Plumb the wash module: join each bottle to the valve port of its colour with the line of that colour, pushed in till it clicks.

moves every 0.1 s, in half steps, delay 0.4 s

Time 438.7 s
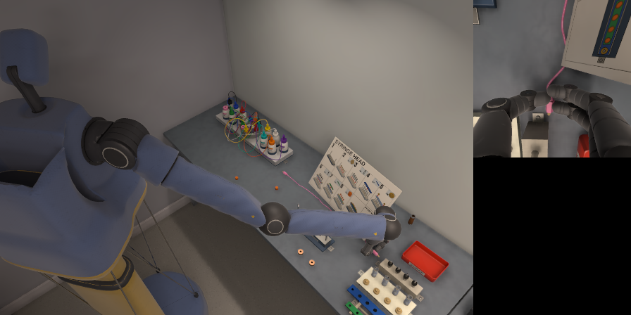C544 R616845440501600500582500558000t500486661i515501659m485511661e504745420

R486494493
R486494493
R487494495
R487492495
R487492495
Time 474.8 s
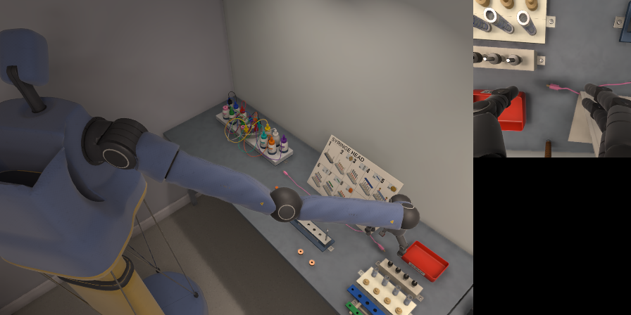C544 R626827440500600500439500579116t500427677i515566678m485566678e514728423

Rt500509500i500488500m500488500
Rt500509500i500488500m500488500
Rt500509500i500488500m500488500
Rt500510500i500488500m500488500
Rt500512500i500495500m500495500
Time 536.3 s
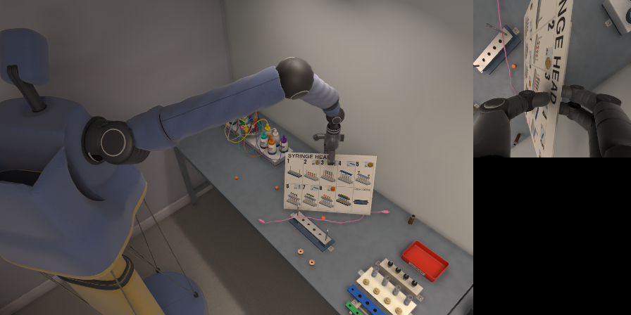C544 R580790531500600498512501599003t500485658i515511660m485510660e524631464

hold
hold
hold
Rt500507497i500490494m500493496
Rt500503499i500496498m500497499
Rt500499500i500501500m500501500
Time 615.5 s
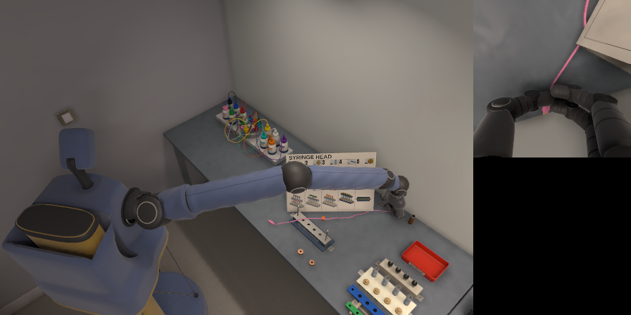C544 R655848495517597519469487594000t500492660i515507659m485507662e527730455

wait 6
R509492496
R511492496501498496500
R511492496
hold
hold
R511494496
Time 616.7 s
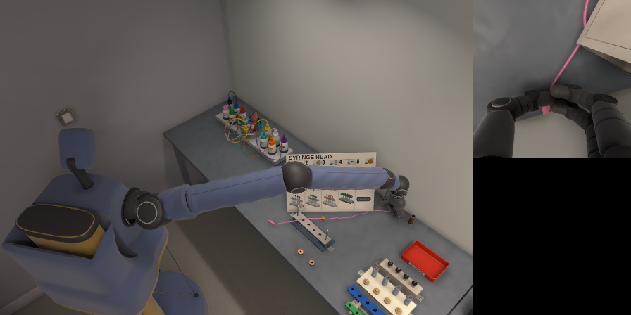C544 R655848495517597519468487594000t500492660i515507659m485507662e527730454

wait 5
R511492494
hold
hold
hold
R511494496
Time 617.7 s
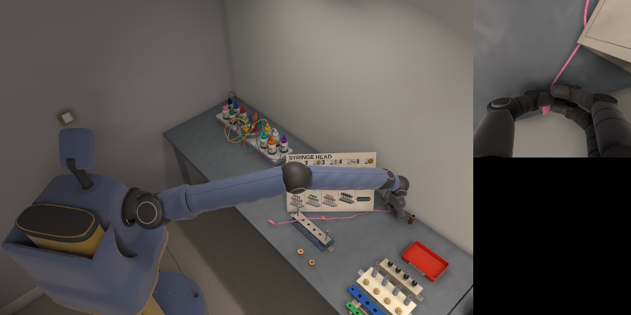C544 R655848495518596520468487594000t500492660i515507659m485507662e527730454

hold
hold
R511492496
hold
hold
hold
R511494496
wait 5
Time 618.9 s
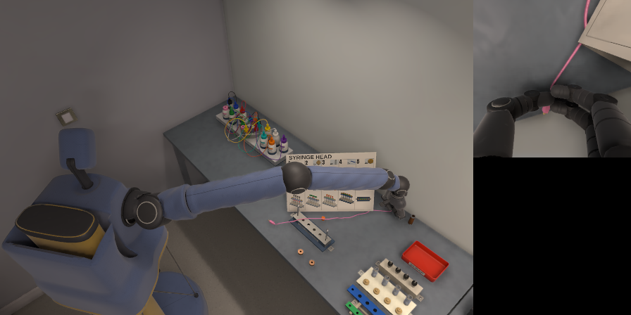C544 R655848495518596520469487594000t500492660i515507659m485507662e527730454

R511492494
hold
R511494496
hold
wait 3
R511492494
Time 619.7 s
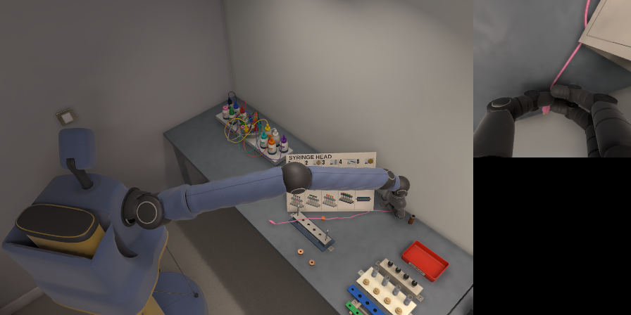C544 R656848495518596520469487594000t500492660i515507659m485507662e527730454

hold
R511494496
R511494496
hold
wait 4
R511494494
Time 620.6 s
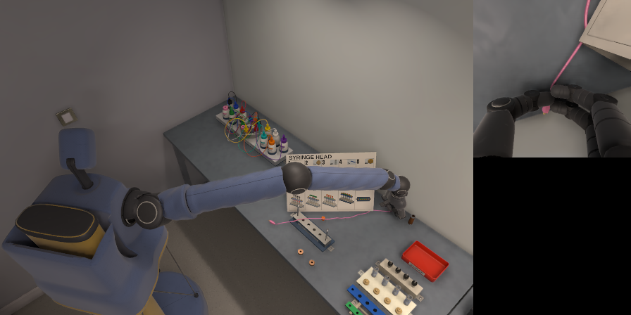C544 R656848495518596520469487594000t500492660i515507659m485507662e527730454

hold
hold
hold
R511494496
hold
hold
R511492494
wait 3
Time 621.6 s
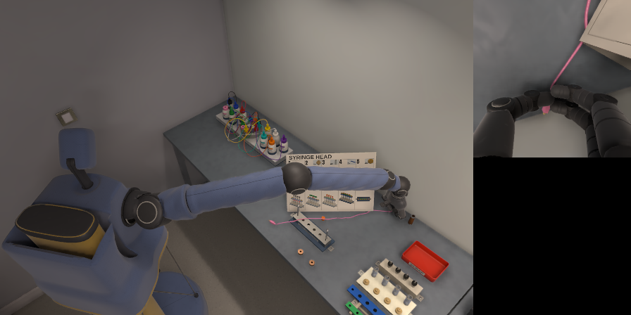C544 R656848494517596520469487594000t500492660i515507659m485507662e527731454

R513494495
hold
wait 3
R511492494
hold
hold
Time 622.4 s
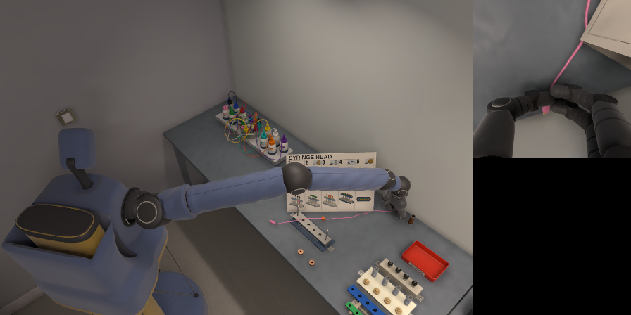C544 R656848494517597520469487594000t500492660i515507659m485507662e528731454

hold
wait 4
R513494493
hold
hold
R511492496
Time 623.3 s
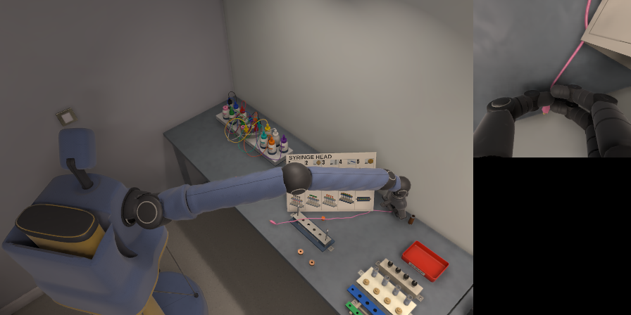C544 R656848494518596520469487594000t500492660i515507659m485507662e528731454

hold
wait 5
R511492494
hold
R511492496
hold
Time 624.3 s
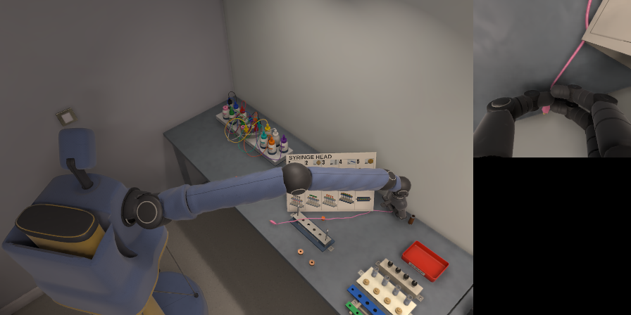C544 R657848494517596520469487594000t500492660i515507659m485507662e528732454

hold
R511492494
hold
R511494496
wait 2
R511492494501498494500
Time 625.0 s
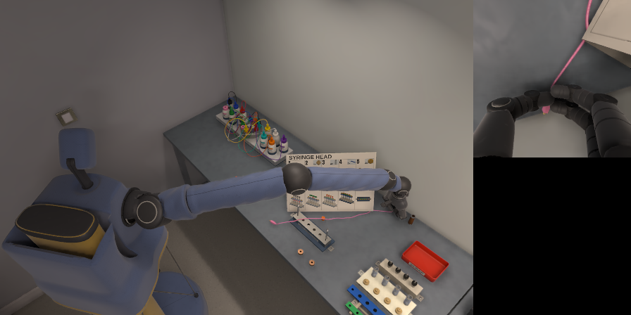C544 R657848494517597520469487594000t500492660i515507658m485507662e528732454

hold
R511492496501500494500
R509494496500500492500
hold
R511494494501498494500
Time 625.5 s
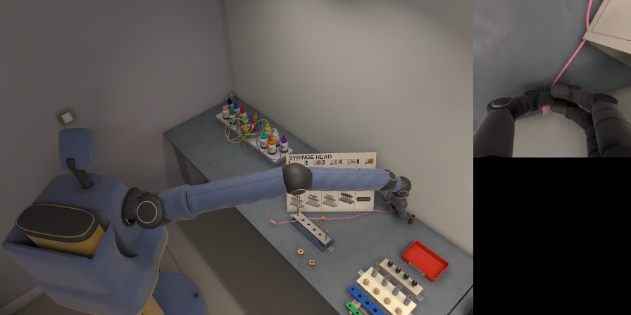C544 R657848494519596520468487594000t500492660i515507658m485507662e527731453

R511494494500500492500
hold
R511492496498500492500
hold
R511494496501498494500
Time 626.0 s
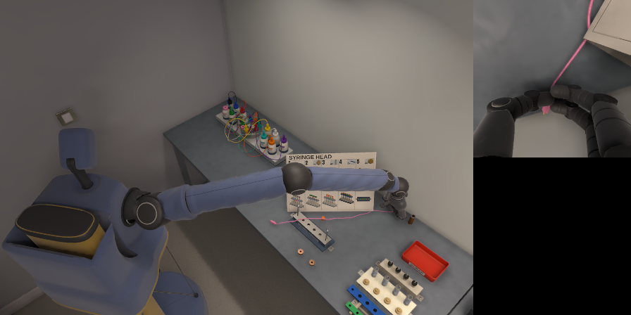C544 R657848494522595520469487594000t500492660i515507658m485507662e527728451

hold
hold
hold
hold
R511494496499500496500
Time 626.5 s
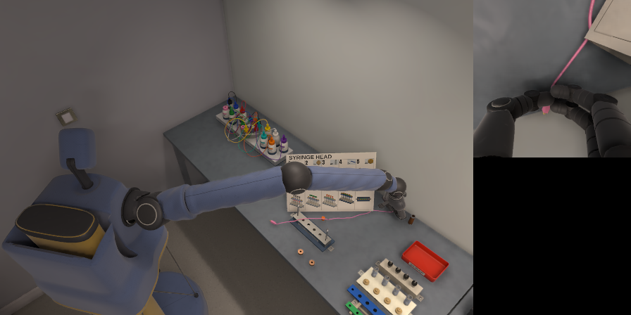C544 R657848494526595520469488594000t500492660i515507658m485507662e527726450

R509492494499500494500
R509492494498500492500
hold
R511494496500500492500
hold
R509492496498500492500
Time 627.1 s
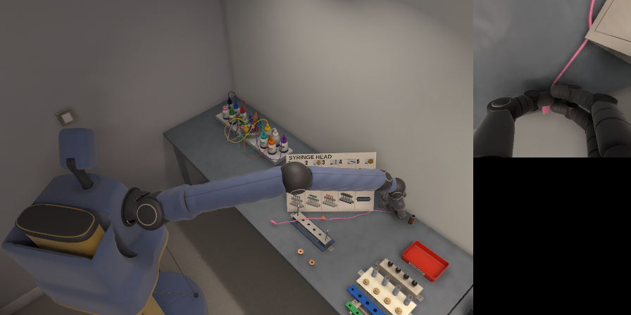C544 R657848493527594520470489595000t500492660i515506658m485507662e526724450

R511494494498500492500
R509494496498500492500
R511494494498500492500
R511492496
hold
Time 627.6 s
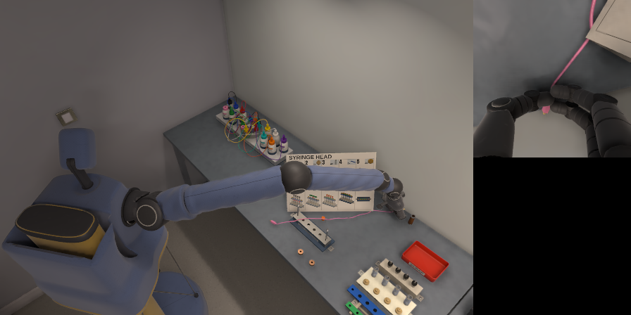C544 R657847493532593519470491595000t500492660i515506658m485507662e526722448

hold
R511494496499498494500
hold
R509494494498500492500
R509494494498502492500
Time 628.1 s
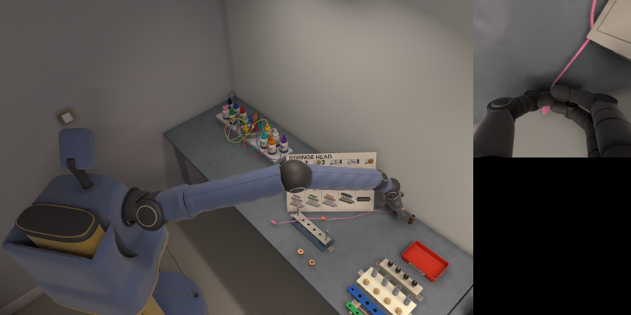C544 R657847493534592518471492595000t500492660i515506658m485507662e526721448

R509492496496500493500
R511492496496500493500
R511494496498500492500
R509494496498500492500
R511494496496500493500
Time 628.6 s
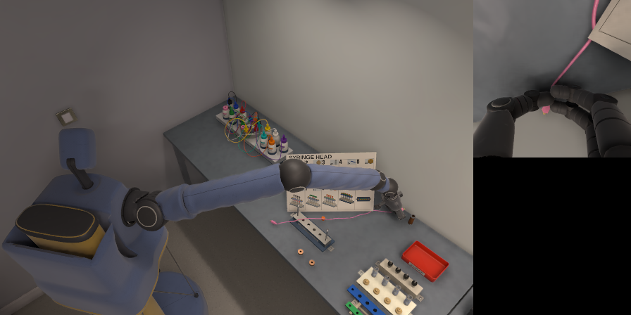C544 R657847493538591516471495596000t500492660i515506658m485507662e525719448

R511494496496500493500
hold
hold
hold
hold
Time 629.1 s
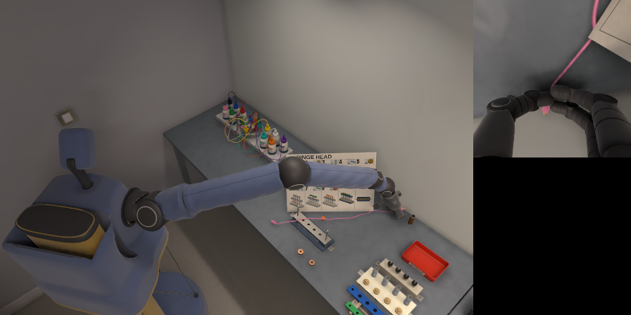C544 R657847493542590514472498596000t500492660i515506658m485507662e524717449

hold
hold
hold
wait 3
R511494496
hold
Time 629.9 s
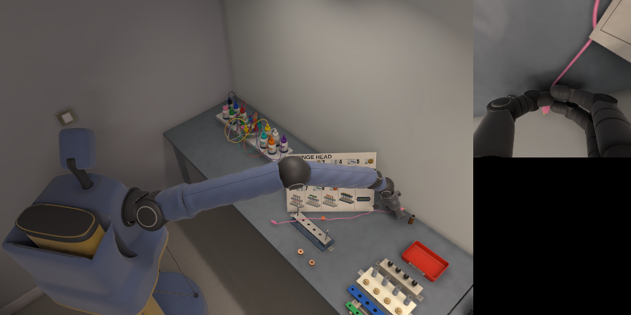C544 R657847493542590514472498596000t500492660i515506658m485507662e524717449

hold
hold
Ri500480491
hold
R511494496
hold
R511496496
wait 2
R511494496
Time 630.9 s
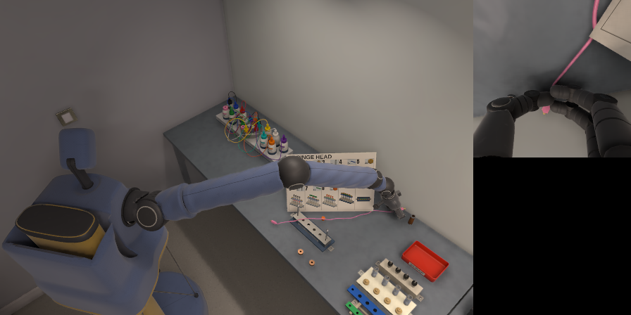C544 R657847493542590514472498596000t500492660i515506658m485507662e524717449

hold
R511494496
hold
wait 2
R511494496
hold
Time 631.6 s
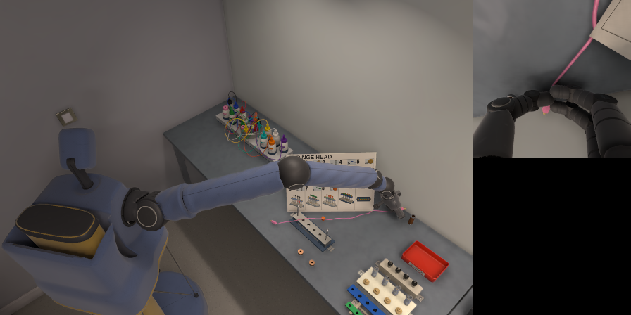C544 R657847493542590514472498596000t500492660i515504657m485507662e524717449

hold
hold
R513494495
hold
hold
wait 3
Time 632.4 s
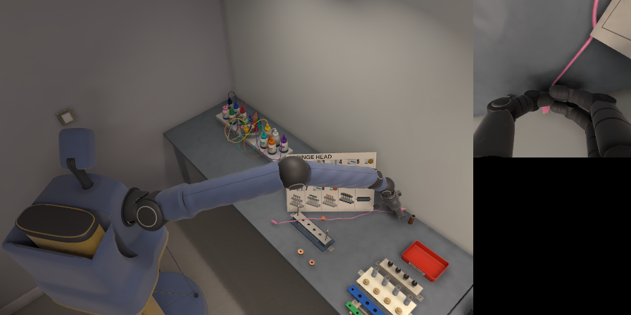C544 R658847493542590514472498596000t500492660i515504657m485507662e524717449

hold
hold
hold
hold
hold
R513494495
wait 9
R514494497
hold
hold
hold
hold
hold
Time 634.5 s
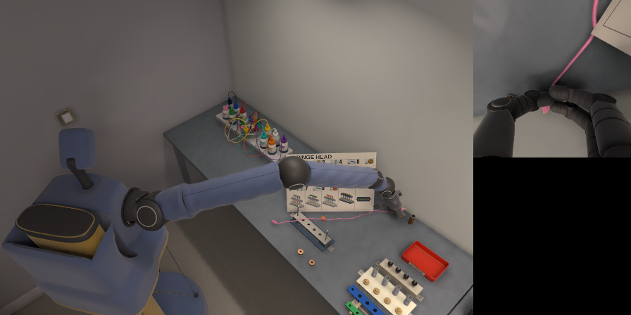C544 R658847493542590514472498596000t500492660i515504657m485507662e525718450

R513494495
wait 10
R513494495
hold
hold
hold
hold
hold
R514494497
hold
hold
hold
hold
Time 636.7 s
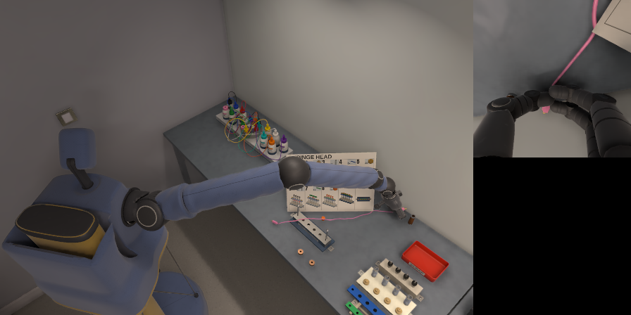C544 R658847493542590514472498596000t500492660i515504657m485507662e525718450

hold
R513494495
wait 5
R513494495
hold
hold
hold
hold
R513494495
hold
hold
hold
hold
R513494495
hold
hold
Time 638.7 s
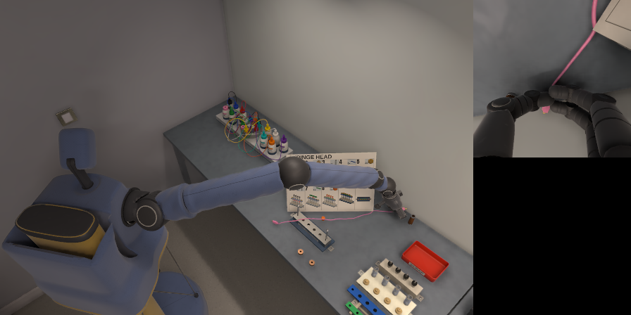C544 R659847493542590514472498596000t500492660i515504657m485507662e525719450

R513494495
hold
hold
R513494495
hold
hold
R514494497
hold
R513494495
hold
hold
R515494495
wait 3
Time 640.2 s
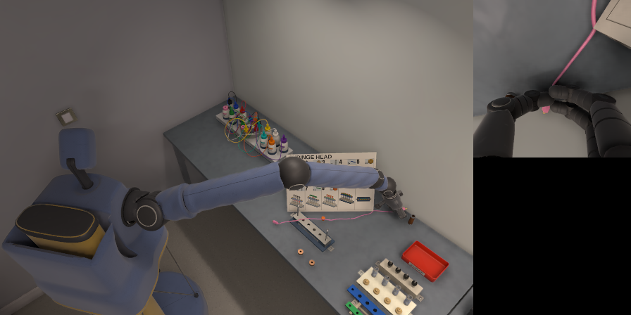C544 R659847493542590514472498596000t500492660i515504657m485507662e525719450

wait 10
R513494495
hold
hold
hold
hold
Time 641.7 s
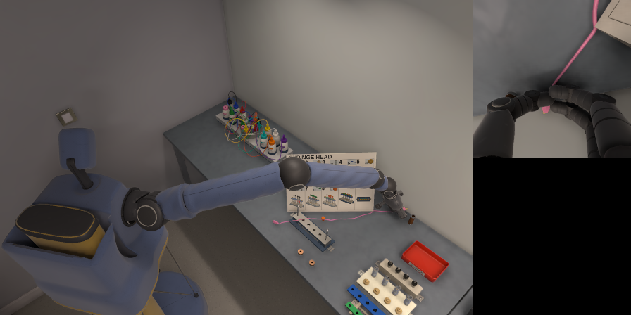C544 R662846493543589514472499596000t500493660i515501657m485507662e525720450

hold
hold
hold
hold
R496494501
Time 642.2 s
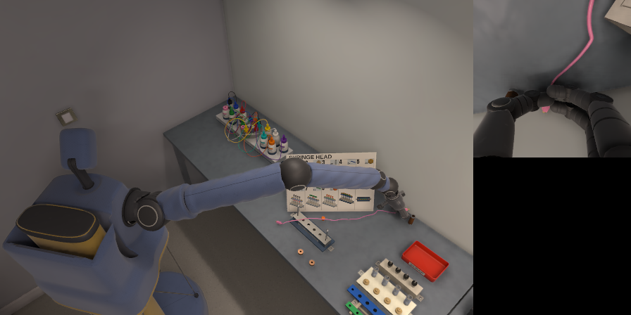C544 R662847493543589514472499596000t500493660i515501657m485507662e525720450

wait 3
R487490497
R478484492e498492502
R467472489500500502500e492476502
R456460485e488462490
R452454484503500503500e485458477
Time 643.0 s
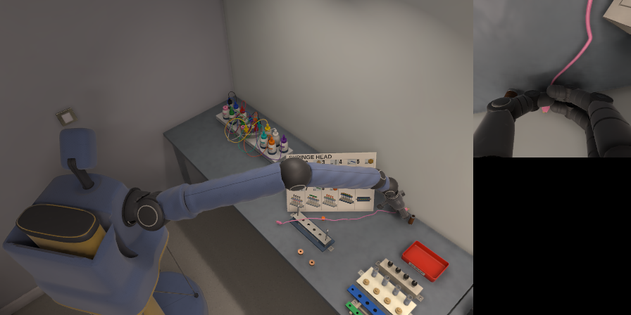C544 R662847493543589514472499596000t500493660i515501657m485507662e525719450

R451452480505502503500e484456473
R451454480505502505500
R451452482503500505500
R451452482503500505500
R451452482503500505500
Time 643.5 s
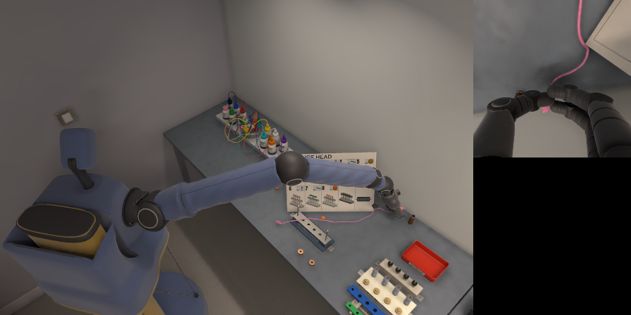C544 R652838489542589515472497596000t500493660i515501658m485507662e519703444

R451454482
R451454482503500503500e478464482
R451458482
R456464485
R467474491500500502500
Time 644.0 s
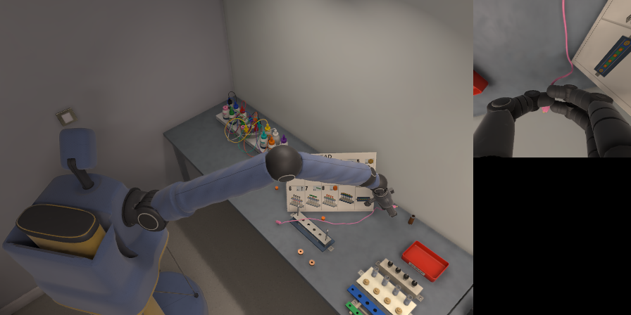C544 R639827484539590518473492596000t500493660i515501658m485507662e512688435

R478484492
R487492497
hold
R498496498
hold
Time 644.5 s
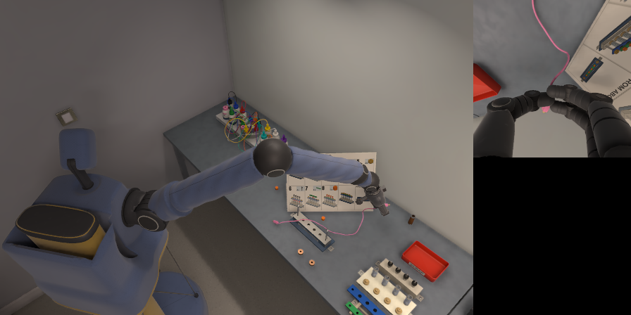C544 R628818481538591519473491596000t500493660i515501658m485507662e505677431

hold
hold
hold
R500496498
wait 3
R498492498
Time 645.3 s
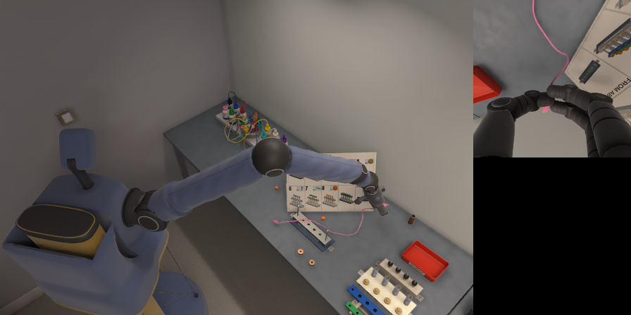C544 R627818481537591519473491596000t500493660i515500658m485507662e505677431

R498486498e511506504
R498478498e511498506
R498470498e511490504
R496464499e513484503
R498456498e511476502
R498448498e509472502
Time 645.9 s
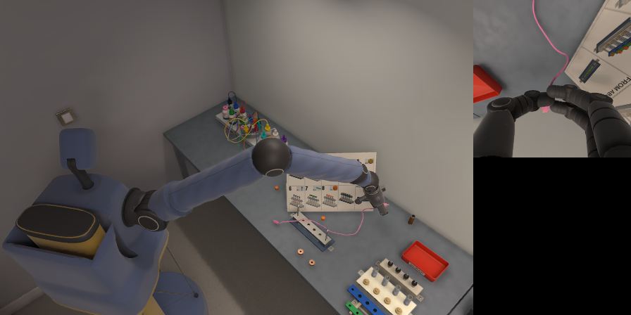C544 R628816481537591519473491596000t500493660i515500658m485507662e505675431

R498446498e509472502
R498452498e511474502
R498454498e511474502
R498458498e513476503
R496454499e511474504
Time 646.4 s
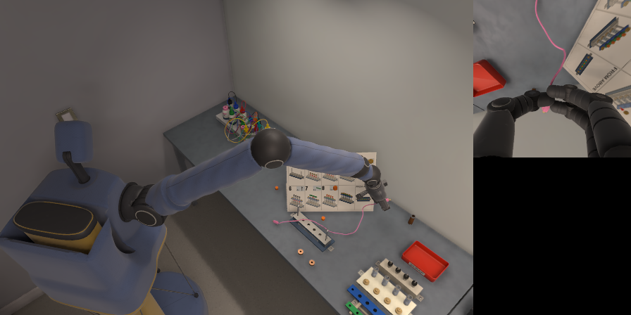C544 R628804480537591519473491596000t500493660i515500658m485507662e504664431

R496454499e511474502
R498452498e511474502
R498456498e513476503
R498456498e513476503
R498456498e513476503
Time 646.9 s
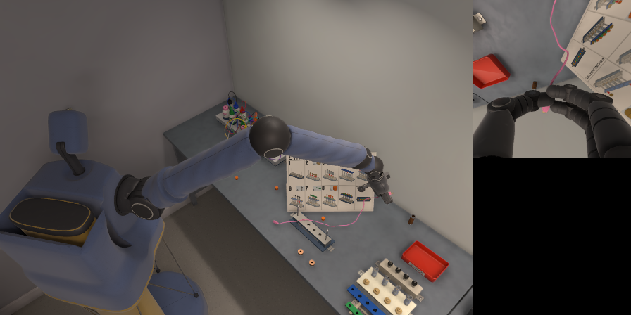C544 R628793481537591519473491596000t500493660i515500658m485507662e504653431

R498452498e511474502
R496454499e511476502
R496458499e513478503
R498460498e513478503
R498456498e513476503
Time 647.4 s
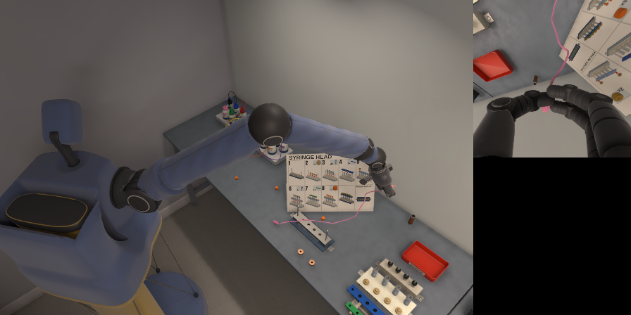C544 R628782481537591519473491596000t500493660i515500658m485507662e504642431

R498452498e511474502
R496452499e511474502
R496454499e513476503
R498456498e513476503
R498454498e513476503
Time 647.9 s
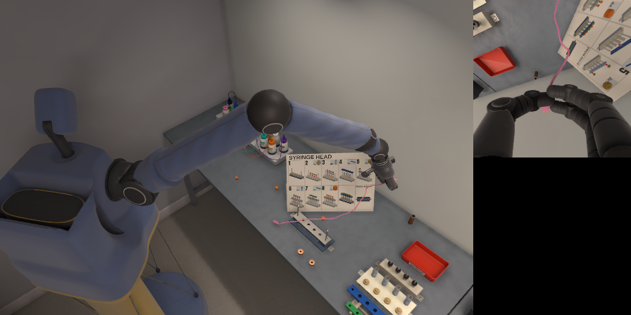C544 R628772481537591519473491596000t500493660i515500658m485507662e504631431

R498456498e513476503
R496454499e513474503
R496452499e513474503
R498454498e513476503
R498460498e515480503
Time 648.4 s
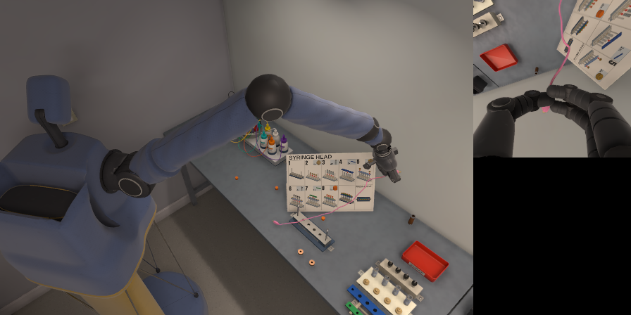C544 R628760481537591519473491596000t500493660i515500658m485507662e504619431

R498468498e517482504
R496476499e515492503
R496486499e513506501
Re511516502
hold
